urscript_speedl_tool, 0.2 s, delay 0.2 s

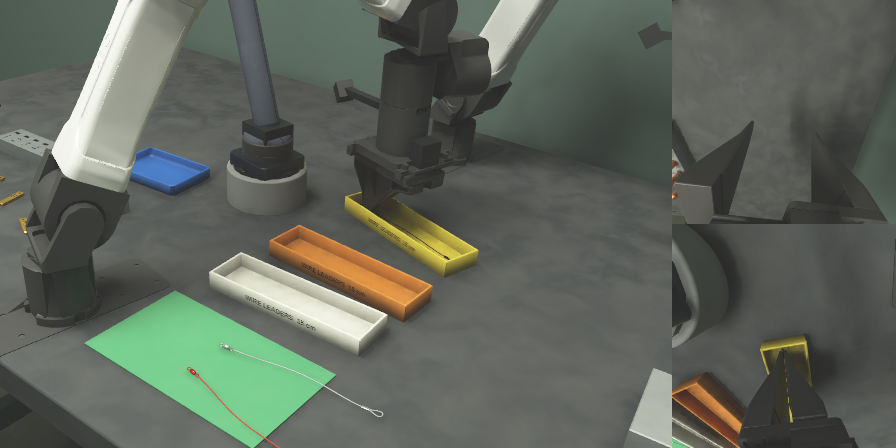R 65 405 798, 0 100 1, 80 0 61, 3. L 425 297 744, -4 100 -3, 73 5 69, 75. Camera 421, 3 48 88, 100 -6 0

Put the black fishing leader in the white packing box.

speedl(in_tool([0.001, -0.003, -0.150, -0.02, 0.00, -0.04]), a=5) # right
rq_move(255) # right
speedl(in_tool([0.000, 0.000, 0.000, 0.00, 0.00, 0.00]), a=5) # left
rq_move(0) # left
